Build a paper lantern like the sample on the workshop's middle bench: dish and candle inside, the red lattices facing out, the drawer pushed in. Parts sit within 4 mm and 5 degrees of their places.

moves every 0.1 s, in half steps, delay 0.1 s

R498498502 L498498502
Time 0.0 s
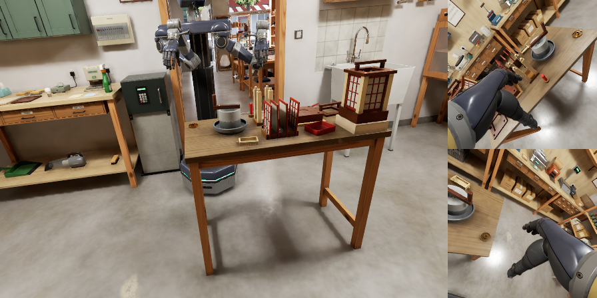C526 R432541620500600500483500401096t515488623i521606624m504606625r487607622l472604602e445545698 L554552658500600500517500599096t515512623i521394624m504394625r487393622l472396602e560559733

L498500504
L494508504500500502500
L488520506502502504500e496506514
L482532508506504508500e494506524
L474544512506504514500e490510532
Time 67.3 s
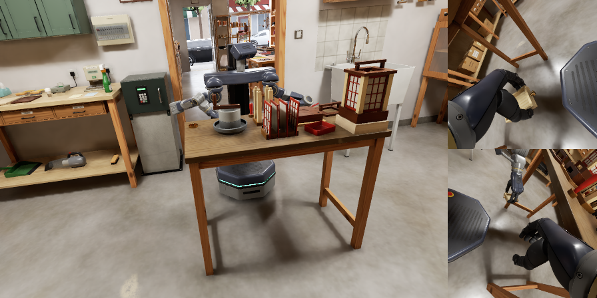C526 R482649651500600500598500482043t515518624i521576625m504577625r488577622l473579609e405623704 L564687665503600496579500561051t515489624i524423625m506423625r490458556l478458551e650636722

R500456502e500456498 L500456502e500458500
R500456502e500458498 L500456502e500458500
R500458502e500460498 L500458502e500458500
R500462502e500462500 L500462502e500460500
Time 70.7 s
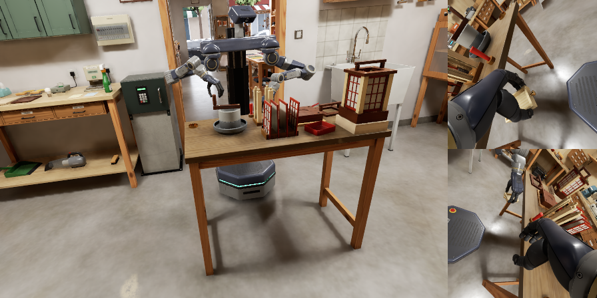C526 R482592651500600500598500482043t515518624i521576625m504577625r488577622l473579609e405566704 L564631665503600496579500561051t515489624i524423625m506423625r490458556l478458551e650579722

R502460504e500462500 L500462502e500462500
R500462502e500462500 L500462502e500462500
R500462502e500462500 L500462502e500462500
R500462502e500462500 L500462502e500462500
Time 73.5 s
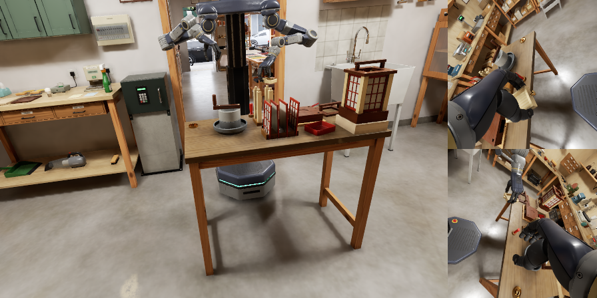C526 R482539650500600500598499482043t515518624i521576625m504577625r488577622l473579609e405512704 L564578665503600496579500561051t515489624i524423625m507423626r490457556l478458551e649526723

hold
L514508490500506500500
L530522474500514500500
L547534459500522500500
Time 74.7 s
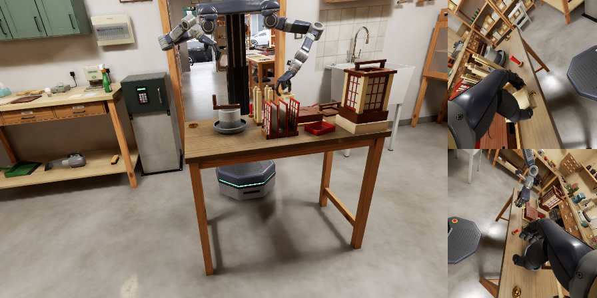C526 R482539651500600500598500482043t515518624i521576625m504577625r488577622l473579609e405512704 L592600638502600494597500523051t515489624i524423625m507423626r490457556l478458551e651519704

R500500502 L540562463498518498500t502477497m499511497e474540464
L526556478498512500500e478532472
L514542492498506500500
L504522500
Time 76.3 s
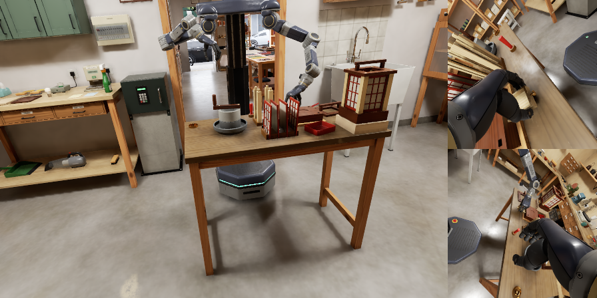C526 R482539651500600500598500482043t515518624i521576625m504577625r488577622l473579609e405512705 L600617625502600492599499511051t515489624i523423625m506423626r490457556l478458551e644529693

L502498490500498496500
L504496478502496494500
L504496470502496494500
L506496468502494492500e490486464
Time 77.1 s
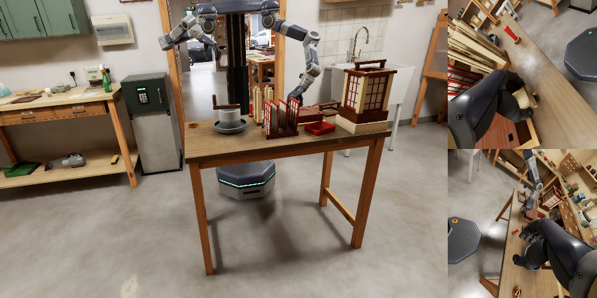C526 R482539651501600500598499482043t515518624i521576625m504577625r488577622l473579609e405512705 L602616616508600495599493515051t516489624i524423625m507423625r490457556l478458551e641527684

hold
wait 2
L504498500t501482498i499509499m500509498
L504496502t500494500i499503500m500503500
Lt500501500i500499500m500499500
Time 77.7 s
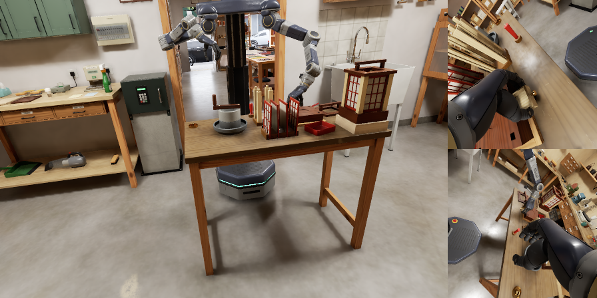C526 R482539651500600500598500482043t515518624i521576625m504577625r488577622l473579609e405512705 L602616616509600495599492515051t516489624i524423625m507423625r490457556l478458551e641526684

L504498504t500502500i500498500m500498500
Lt500503500i500497500m500497500
L500498510t500504500i500496500m500497500
L496498528t500507500i500490500m499490500r500502503l500502503
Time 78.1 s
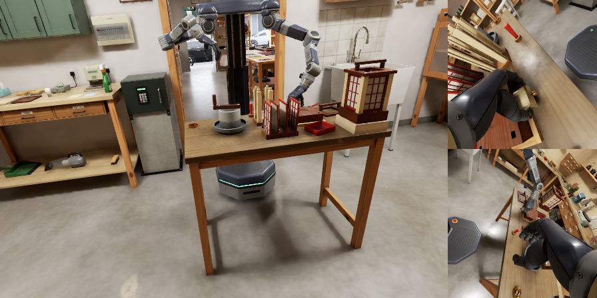C526 R482539651500600500598500482043t515518624i521576625m504577625r488577622l473579609e405512705 L602616616510599495598491516057t516492625i524420625m507419626r490457556l478458551e642526685

L495500546t500504500i500492500r500503504l500501503
L511502546494502504500t499502500r500502506l501502505
L532502532488502510500t499499500l500501502
L536502506488502510500l500500502
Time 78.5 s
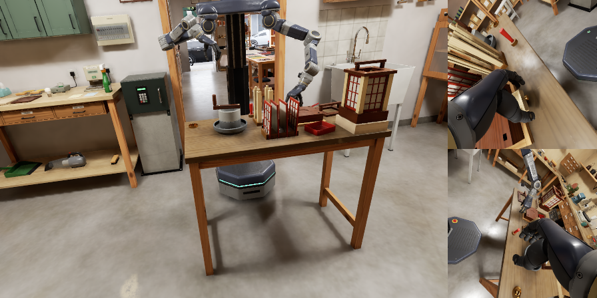C526 R482539651501600500598499482043t515518624i521576625m504577625r488577622l473579609e405512705 L604616624508599492599494515071t515497625i524411626m506410626r490460561l479460555e645528696

L528502482492502506500m500501500r500500502l501501503e494510500
L516502466496502504500r500500502e488502472
L509500460r500500502l501501503
L504498466r500500502l500500502
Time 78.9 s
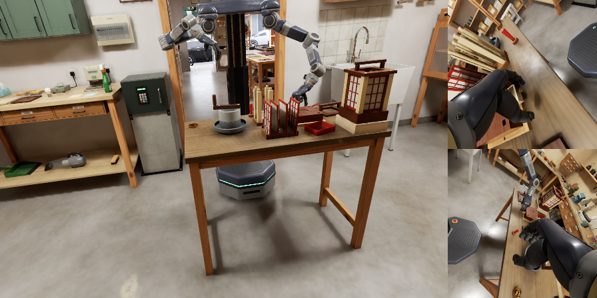C526 R483539651500600500598500482043t515518624i521576625m504577625r488577622l473579609e405512705 L609616619503599486599499514070t515496625i524411626m506410626r490460564l479461558e643530692

L502498474
L502498482
L502498490
L502498494
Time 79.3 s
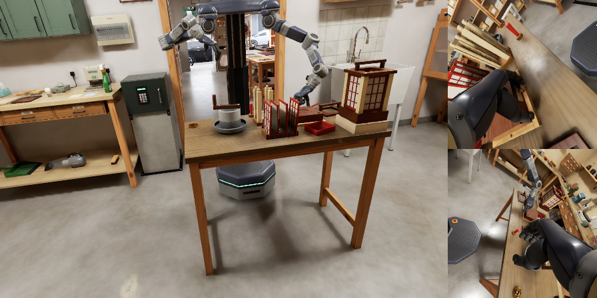C526 R482539651500600500598500482043t515518624i521576625m504577625r488577622l473579609e405512705 L610616614503599486599499514070t515496625i524411626m507411626r490460566l479461560e641530688

Lm499500499
hold
hold
L500490506t500505500i500495500m498494500
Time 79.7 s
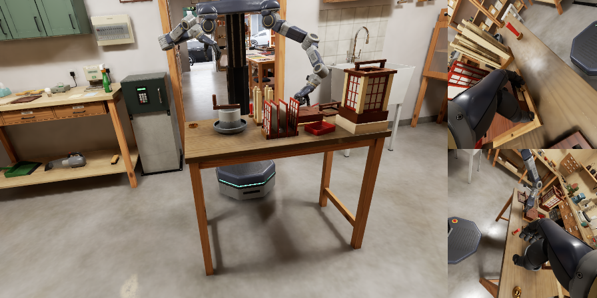C526 R482539651500600500598500482043t515518624i521576625m504577625r488577622l473579609e405512705 L610616614503599486599499513070t515496625i524411626m507411625r490460566l479461560e641530688

L498482514m498493500
L498480518i500496500m498493500
L498482518m500498500
L498474512m501501500
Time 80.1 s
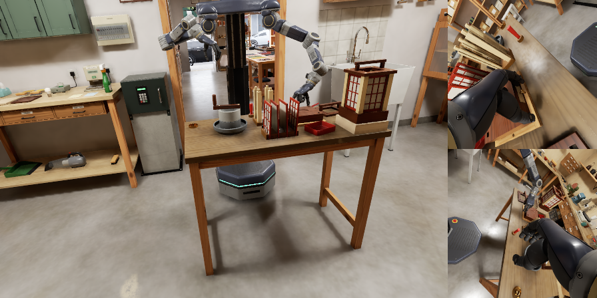C526 R482539651500600500598500482043t515518624i521576625m504577625r488577622l473579609e405512705 L609613616503599486599499514081t515501625i524406626m505404625r490460566l479461560e644528692

L500464506e516476504
L500450502e520464504
L500440502
L498448502
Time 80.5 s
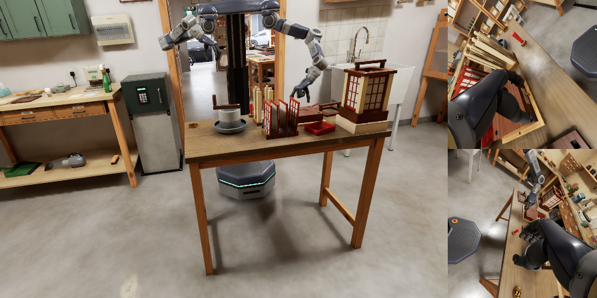C526 R482539651500600500598500482043t515518624i521576625m504577625r488577622l473579609e405512705 L609602617503599486599499514080t515501625i524406626m506405625r490460566l479461560e648522694

L498464502
L500480502
hold
hold
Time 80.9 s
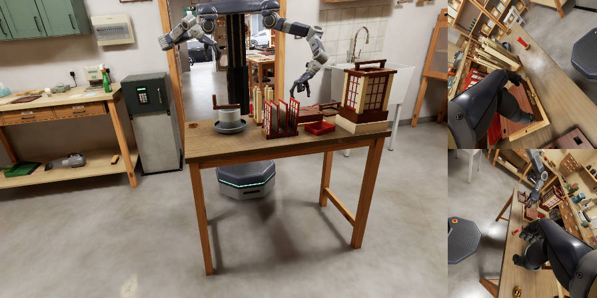C526 R482539651500600500598500482043t515518624i521576625m504577625r488577622l473579609e405512705 L609597617503599486599499514080t515501625i524406626m506405625r490460566l479461560e649519694

hold
B503498502
B510493508
B521485517
B531478525
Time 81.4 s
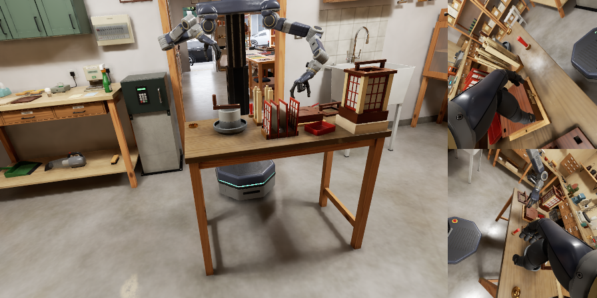C526 R483538648500600499599500484043t515518624i521576625m504577625r488577622l473579609e404512696 L610597616503599486599499516080t515501625i524406626m506405625r490460566l479461560e647520692

B540472531
B546468535
B550466538
B550466539
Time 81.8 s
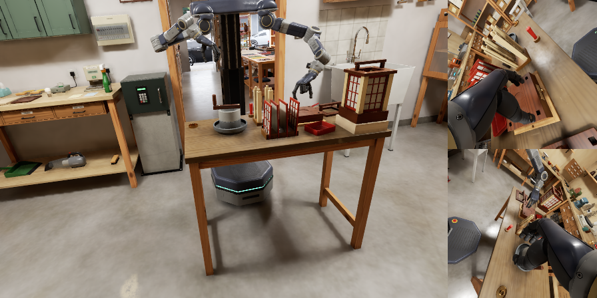C526 R481539623501600500600499494043t515518624i521576625m504577625r488577622l473579609e397512662 L610598604504599487597499525080t515501625i524406626m506405625r490460566l479461560e640520684

B548467538
B544470535
B537475530
B528481522
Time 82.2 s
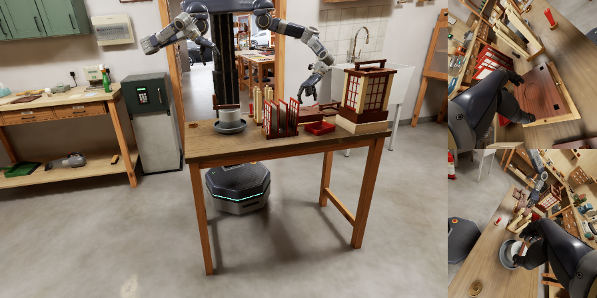C526 R482539595501600500600499505043t515518624i521576625m504577625r488577622l473579609e395512628 L613598591506599487593499536080t515501625i524406626m506405625r490460566l479461560e634519675

B517487514
B507495506
hold
hold
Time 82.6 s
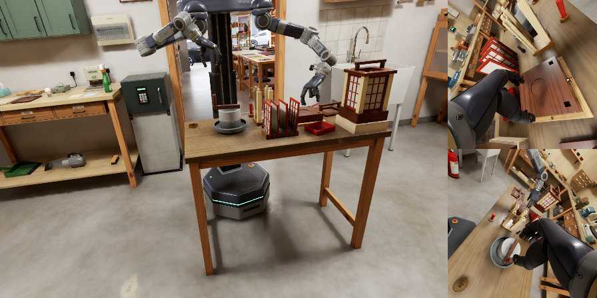C526 R483539586501600500600499509043t515518624i521576625m504577625r488577622l473579609e395512620 L615598587506599488592499540080t515501625i524406626m506405625r490460566l479461560e633519673

hold
hold
hold
hold
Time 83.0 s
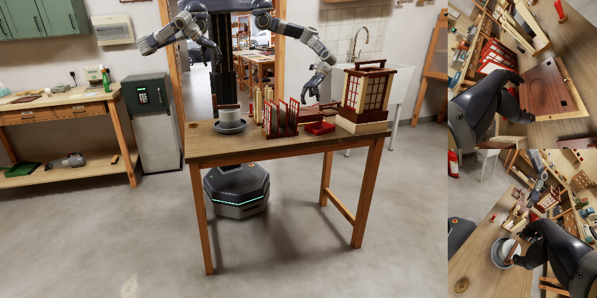C526 R484539588500600500600500508043t515518624i521576625m504577625r488577622l473579609e396512619 L615598588506599487592499540080t515501625i524406626m506405625r490460566l479461560e633520673

hold
hold
hold
R484508486500504500500 L500472502t500497500i500503500m500505500
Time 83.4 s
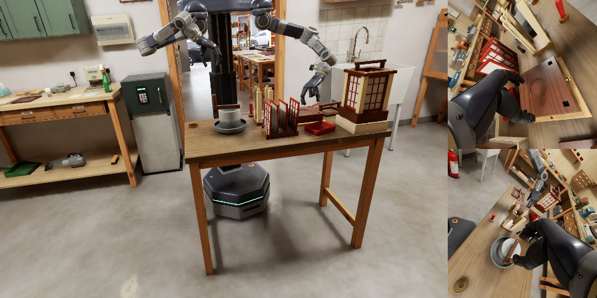C526 R484539587500600500600500508043t515518624i521576625m504577625r488577622l473579609e395512619 L615598588506599487592499540080t515501625i524406626m506405625r490460566l479461560e633519673

R464518464500506500500 L498442500t500489500i500511500m500512500
R443526445500510500500 L488412502t500489500i500511500m500512500e516450510
R429534433500514500500 L474392504t500490500i500511500m500512500e518436510
R421538427500516500500e500512518 L450390505502502500500t500490500i500509500m500505500e512436506
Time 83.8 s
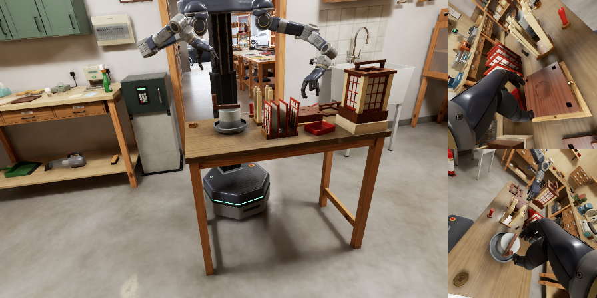C526 R475543578500600500600500502043t515518624i521576625m504577625r488577622l473579609e396516625 L614583588507599487592499540059t515491625i524417626m506417625r490460566l479461560e636509676

R419538423498516500500e502508506 L426404505502504502500t500492500i500505500m500505500e508444496
R419538421498516502500e504506496 L404430505502506502500t500498500i500504500m500504500e506456486
R421538421500516502500e504506486 L388458507502506502500t500498500e502468472
R423540421500514502500e506506476 L378480506502506502500t500496499i499504499l500500499e501476460
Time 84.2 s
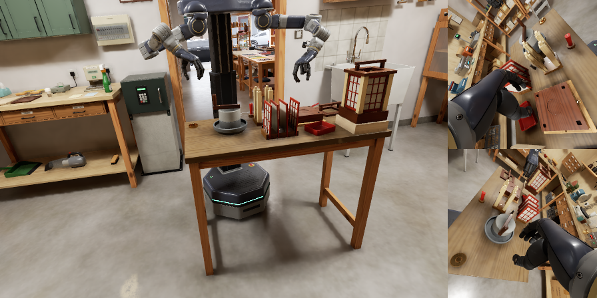C526 R457552560500600500599500490043t515518624i521576625m504577625r488577622l473579609e396518625 L596565589506599488593499536045t515484625i524424626m506424625r490460566l479461560e638499673

R423540423498514502500e506504474 L376494508504506502500t500498500i500501500l501500500e495482446
R425540427498516500500e506502470 L376498508l501500500e489484434
R427544429498514500500e510506464 L374500508502504502500l500500501e485484424
R433550435498514502500e512508462 L374502510502506502500e477484414
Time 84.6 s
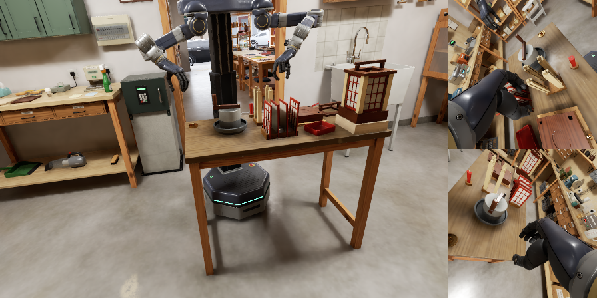C526 R441561543501600501598499479043t515518624i521576625m504577625r488577622l473579609e398519618 L568563590505599491594499533042t515482625i524425626m506425625r490460566l479461559e636494659

R443554443498512502500e514508462 L376502508502506502500e467482406
R462550464500508502500 L376502508502506502500e453482397
R482540484 L376500508502506502500e441484395
R494522496498502500500 L376500510502506504500e431486399
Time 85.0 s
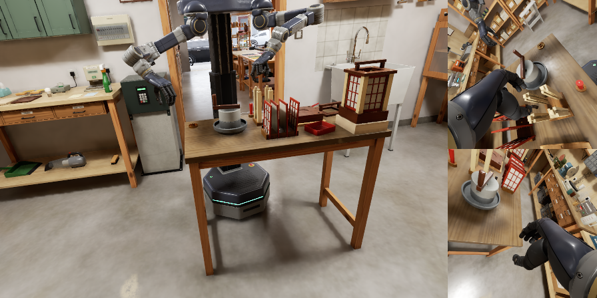C526 R430573532500600501596500472043t515518624i521576625m504577625r488577622l473579609e401521612 L540564591504600493596499528042t515482625i524425626m506425625r490460566l479461560e626490636

R500506502 L378500510502504504500
L378502510504504502500
L376500508502506502500e403508419
L376500508502506502500e397506429
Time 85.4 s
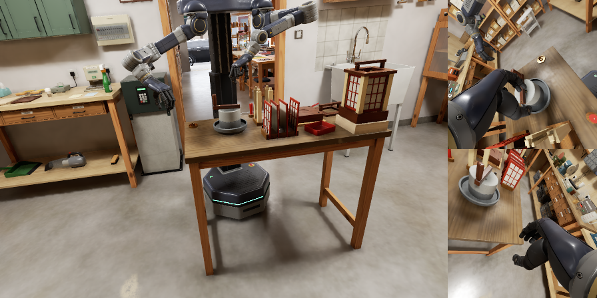C526 R429575532500600500596500471043t515518624i521576625m504577625r488577622l473579609e401522612 L513564592502600495597499524042t515482625i524425626m506425625r490460566l479461560e606489616

L376500508502506502500e391508439
L376500510502506502500e387514449
Re502498496 L378502512502504502500e386518461
L380508510502504502500e386520471
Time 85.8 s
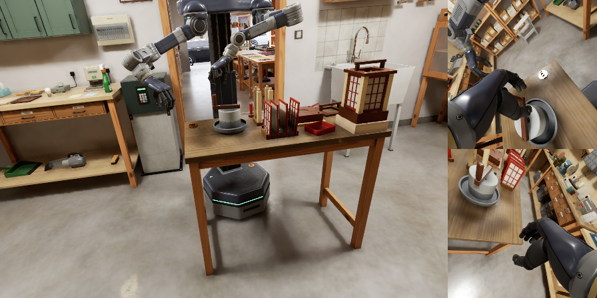C526 R429575532500600500596500471043t515518624i521576625m504577625r488577622l473579609e401522612 L485565594501600497598499519042t515482625i524425626m506425625r490460566l479461560e582492604

L384516509502506502500e386528483
L392532507502506502500e392538493
L406554507502504502500e402550503
L428574507500504502500
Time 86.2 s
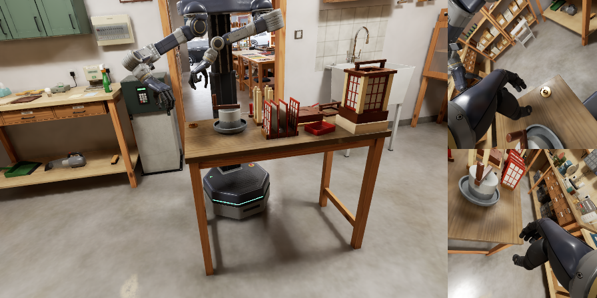C526 R429575532500600500596500471043t515518624i521576625m504577625r488577622l473579609e401523612 L460571595501600500599499516042t515482625i524425626m506425625r490460566l479461560e558499602

L448590505
L470600504e454568521
L486600502e468564524
L498600500e476566526
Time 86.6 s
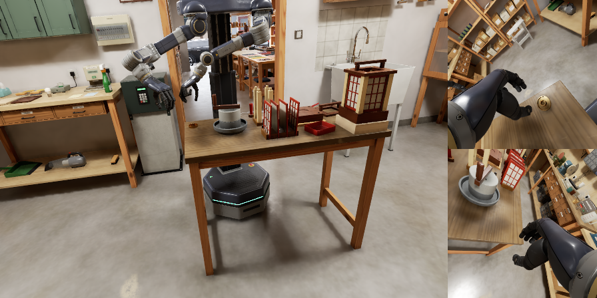C526 R429575532500600500596500471043t515518624i521576625m504577625r488577622l473579609e401522612 L449590596501600500599499514042t515482625i524425626m506425625r490460566l479461560e547513607

L502596502e480566528
L502576502e484552526
L502554502e486538522
L502528502e492520512
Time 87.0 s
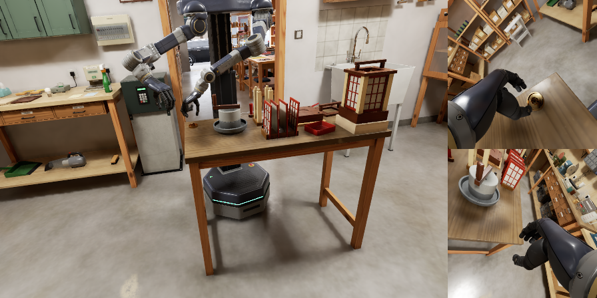C526 R429575532500600500596500471043t515518624i521576625m504577625r488577622l473579609e401522612 L449609595500600500599500514042t515482625i524425626m506425625r490460566l479461560e543525612

Le498508504
hold
hold
hold
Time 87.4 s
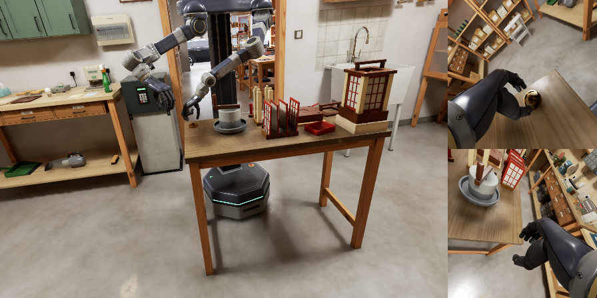C526 R429575532500600500596500471043t515518624i521576625m504577625r488577622l473579609e401522612 L449612595500600500599500514042t515482625i524425626m506425625r490460566l479461560e543526612

hold
R502498502 L502498504
hold
R502496502 L502496504
hold
L502498504
hold
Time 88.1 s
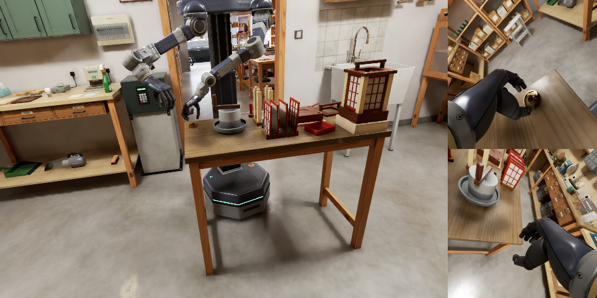C526 R430575532500600500596500471043t515518624i521576625m504577625r488577622l473579609e401522612 L449611596500600500599500514042t515482625i524425626m506425625r490460566l479461560e543526612

L502504502t500494500i500506500m500505500
L502514500502502500500
L504524502t500494500i500506500m500505500
L504528502t500495500i500506500m500505500
L502526502t500495500i500506500m500505500
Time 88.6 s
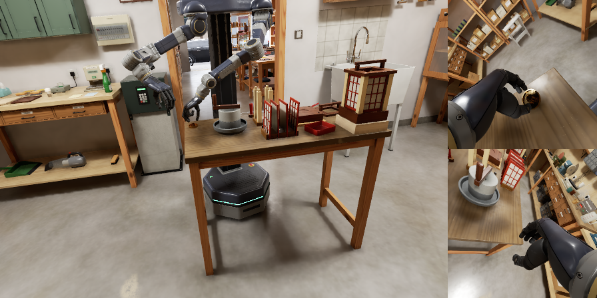C526 R430575532500600500596500471043t515518624i521576625m504577625r488577622l473579609e401522612 L449615595500600501599500513030t515476625i524432626m506430625r490460566l479461560e542530615

L502522502t500495500i500506500m500505500
L502516504t500495499i500506499m500505500
Lt500495499i500501499m500505500
Lt500501500m500505500
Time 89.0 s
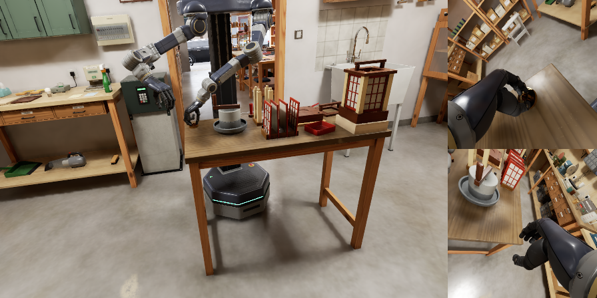C526 R430575532500600500596500471043t515518624i521576625m504577625r488577622l473579609e401522612 L449620595500600501599500513018t515470624i524438625m506436625r490460566l479461560e541532617

Lt500498500i499502500m500501500l500500499
Lt501492498i499505499m500502498r500500498l500500498
Lr500500497l501500497
Lt500493498
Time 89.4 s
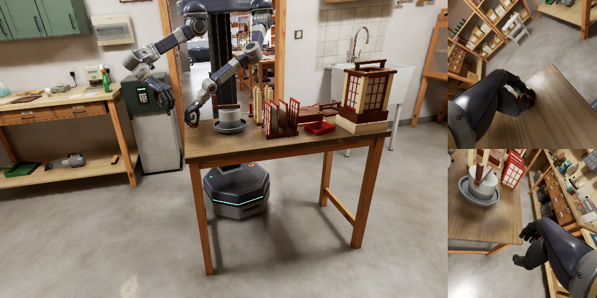C526 R430575532500600500596500471043t515518624i521576625m504577625r488577622l473579609e401522612 L449620595500600501599500513017t515470624i524439625m506437625r490460565l479461559e541532617

L500498502t500492498m500503499r500500497l501499497
Lt500491498i499505499r500500497
Lm500504499l500500498
L502484504t501490498i499506499r500500497l500500498
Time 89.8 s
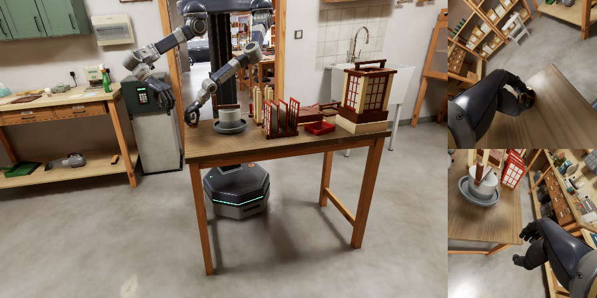C526 R430575532500600500596500471043t515518624i521576625m504577625r488577622l473579609e401522612 L449620595500600501599500514016t515469624i524439625m506437625r490460561l479460555e541532617

L502460504t501490497m500505498l500500498e508468478
L500430502e516448468
L500404502r500499498l500499498e518434462
L504390502t502488496i499507497m499506498e522428462
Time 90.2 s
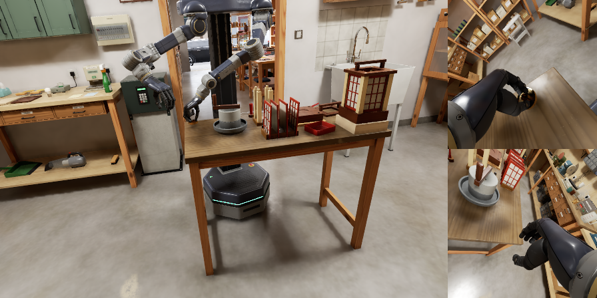C526 R430575532500600500596500471043t515518624i521576625m504577625r488577622l473579609e401522612 L449609595500600500599500514016t515469624i524439626m507437625r491460559l479460553e544522610

L504388504t502487496i499508497e522432470
L510388504500498500500r499499499l500499499e524430474
L520390502500496500500e534432478
L538398500500494500500r499499499l500499499e544432481
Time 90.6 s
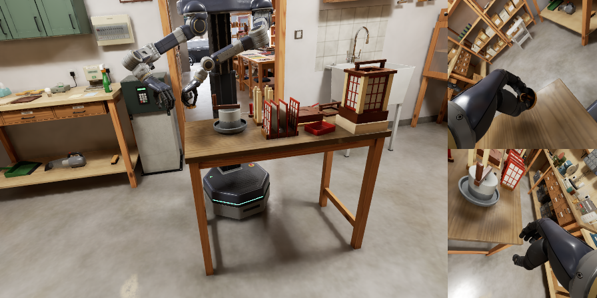C526 R430575532500600500596500471043t515518624i521576625m504577625r488577622l473579609e401522612 L451585595500600500599500515015t515469624i524440625m506438625r490459557l478459552e551506604

L556408501500490500500e560434485
L576426501502486500500e576440491
L592444499502482500500
L604464499500480500500
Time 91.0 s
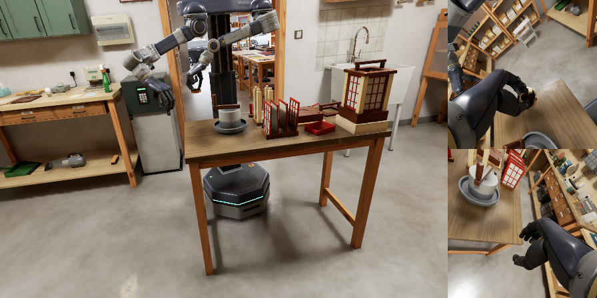C526 R430575532500600500596500471043t515518624i521576625m504577625r488577622l473579609e401523612 L464567595499600500597501523015t515469624i524440625m506438625r490458556l478458551e568492602

L608480499500480500500e596468515
L610490499500480498500e596472523
L610494499500478498500e592480529
L610496499502478498500e592484537
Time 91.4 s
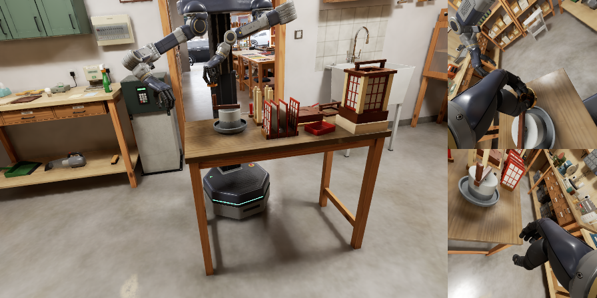C526 R430575532500600500596500471043t515518624i521576625m504577625r488577622l473579609e401522612 L488563594500600500592500539015t515469624i524440625m506438625r490458556l478458551e590486607

L610494499502480500500e591482547
L610498499500480500500e587484555
L610496497500480500500e585482563
L610494499500480500500e579480571
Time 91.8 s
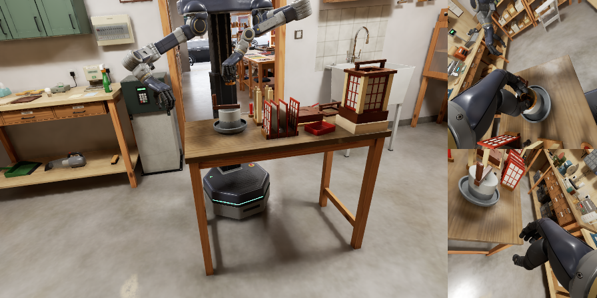C526 R430575532500600500596500471043t515518624i521576625m504577625r488577622l473579609e401522612 L512562593499600500585500553015t515469624i524440625m506438625r490458556l478458551e610483620

L610494499500478498500e569478575
L610496499500478498500e563476581
L610496497500480500500e555472585
L610496497500480500500e547470587
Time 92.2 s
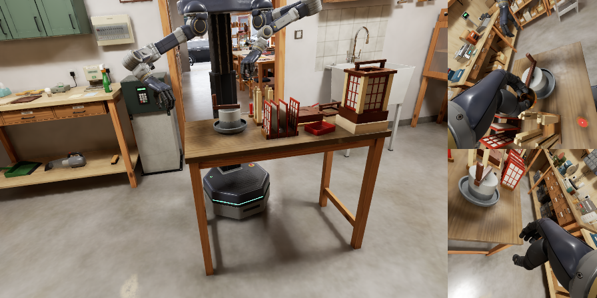C526 R430575532500600500596500471043t515518624i521576625m504577625r488577622l473579609e401522612 L537561592499600500575500566015t515469624i524440625m506438625r490458556l478458551e625477638

L610494499500478498500e543490591
L610496499500478498500e543514597
L610496499500480500500e539534600
L610494497500480500500e529528594
